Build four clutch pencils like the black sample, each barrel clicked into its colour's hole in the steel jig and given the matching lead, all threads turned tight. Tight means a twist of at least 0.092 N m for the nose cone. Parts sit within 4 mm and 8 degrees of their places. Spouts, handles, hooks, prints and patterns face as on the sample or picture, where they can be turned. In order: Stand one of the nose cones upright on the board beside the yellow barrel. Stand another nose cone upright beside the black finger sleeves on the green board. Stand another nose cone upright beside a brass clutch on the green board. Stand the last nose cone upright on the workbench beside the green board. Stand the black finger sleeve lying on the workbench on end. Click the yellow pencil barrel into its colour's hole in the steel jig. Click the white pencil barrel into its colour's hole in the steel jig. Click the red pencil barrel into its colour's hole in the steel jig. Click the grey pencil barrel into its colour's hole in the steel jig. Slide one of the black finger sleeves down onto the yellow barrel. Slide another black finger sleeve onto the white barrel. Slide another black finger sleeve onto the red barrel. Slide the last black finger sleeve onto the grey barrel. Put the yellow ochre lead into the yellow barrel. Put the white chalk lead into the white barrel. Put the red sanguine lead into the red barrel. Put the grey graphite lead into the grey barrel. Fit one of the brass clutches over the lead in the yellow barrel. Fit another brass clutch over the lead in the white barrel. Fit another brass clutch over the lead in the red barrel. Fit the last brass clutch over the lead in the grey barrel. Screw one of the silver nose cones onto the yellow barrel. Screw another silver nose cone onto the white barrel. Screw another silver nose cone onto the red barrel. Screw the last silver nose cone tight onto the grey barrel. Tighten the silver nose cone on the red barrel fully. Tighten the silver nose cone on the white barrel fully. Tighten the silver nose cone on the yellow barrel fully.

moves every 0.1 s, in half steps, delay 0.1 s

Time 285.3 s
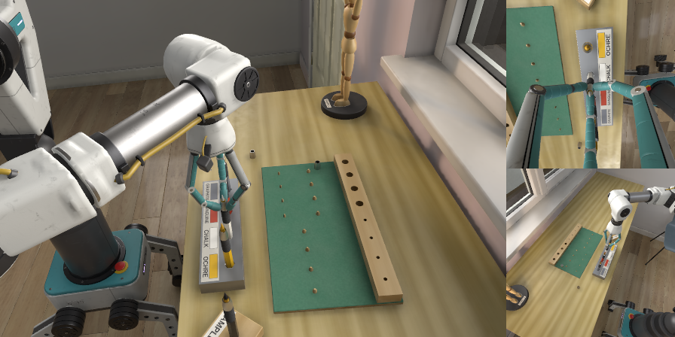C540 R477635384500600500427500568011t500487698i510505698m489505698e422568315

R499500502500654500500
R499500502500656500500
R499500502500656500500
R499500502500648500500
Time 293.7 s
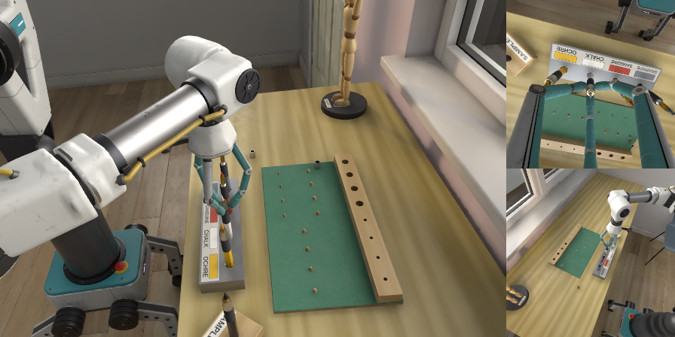C540 R477636384500600500502500600017t500485699i512508699m487507700e422568315

R499498502500344500500e494496495
R499498502500344500500
R497496501500342500500
R496498503500342500500i501500500
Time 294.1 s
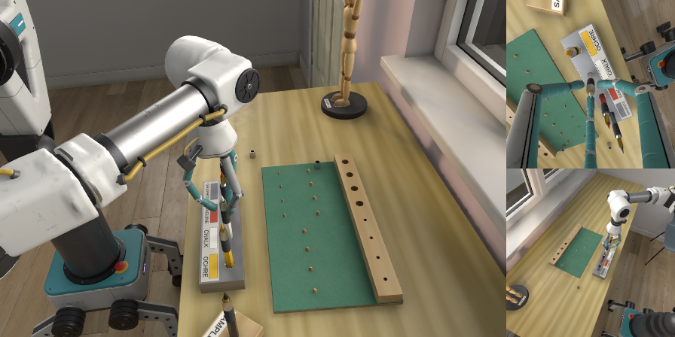C540 R477636384500600500424500565026t500481699i517510699m483510700e422568315

R497498501500342500500
R497498501500344500500
R497498501500344500500e496496498
R498496504500344500500
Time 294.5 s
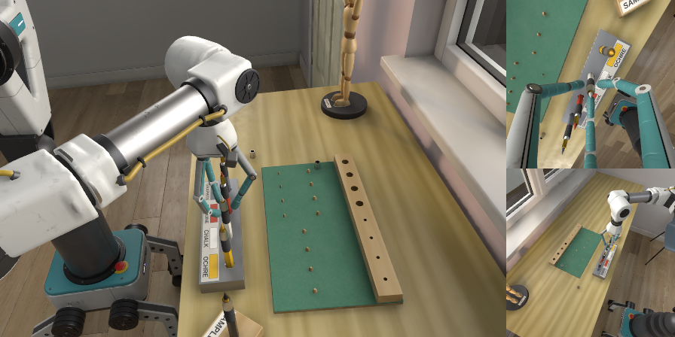C540 R477636384500600500402500482026t500480699i517510699m483510700e422568315

R498496504500342500500
R498498504500342500500
R497498501500342500500
R497498501500342500500e492498494
